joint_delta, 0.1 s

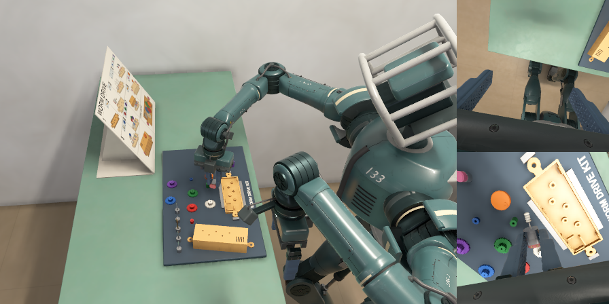R joints 84 54 -91 104 -95 86 -16, 455 -251 65, 0 -1 -100, -92 40 0, 19. L joints 131 51 -97 111 -57 103 -117, 359 208 327, 0 0 -100, 0 -100 0, 110. Torso joints 344. Base. Camera 544 720 1047, -10 -74 -66, -99 11 2

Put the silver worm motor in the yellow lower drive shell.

R497470498562492505450481 B500500500
